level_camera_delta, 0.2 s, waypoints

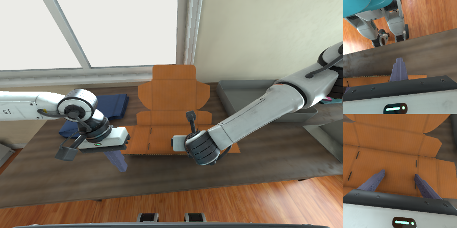R 70 459 267, 0 83 55, 100 0 0, 108. L -173 427 141, 14 97 -20, -99 14 -3, 0. Base. Head 0 47. Camera 1278, 0 73 68, 100 0 0

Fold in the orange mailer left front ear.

R502516501497501500500 L520508527500500499501 B500500500 E499499
